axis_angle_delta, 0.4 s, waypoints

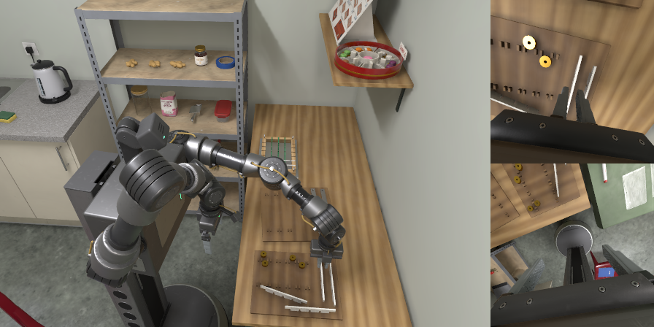R 289 -42 331, 0 0 -100, 0 -100 0, 110. L 659 91 88, 0 0 -100, 99 13 0, 15. Base. Camera 550 -721 1268, -17 73 -66, 98 22 -1

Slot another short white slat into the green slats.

right position: 0.0 0.1 0.0; rotation: -0.71 0.67 0.20 0.1
left position: 0.3 -0.5 -1.0; rotation: -0.25 -0.03 -0.97 0.8
base: 0.0 0.0 0.0
